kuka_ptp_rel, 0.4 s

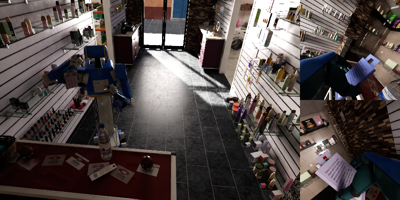R joints 97 61 -44 103 -138 103 -43, 636 -193 1509, 87 31 -38, 34 -94 0, 79, tips 15 0 124, 21 93 126, 4 94 125. L joints 29 12 -25 133 -31 -100 111, 575 120 1195, 87 -32 -37, -35 -94 -1, 55, tips 16 -11 124, 21 -80 125, 4 -80 125. Torso joints 683. Base. Camera 1949 30 2113, -82 22 -53, 25 97 1

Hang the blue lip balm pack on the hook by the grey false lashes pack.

R: PTP_REL {A1 0.06, A2 0.10, A3 0.10, A4 0.23, A5 0.08, A6 0.19, A7 0.05}
R: GRIP(64.0)
L: PTP_REL {A1 -0.02, A2 0.00, A3 -0.07, A4 0.25, A5 -0.10, A6 -0.16, A7 -0.06}
L: GRIP(39.6)
SET_base({forward 23.1, left 70.6, turn_left 3.76})
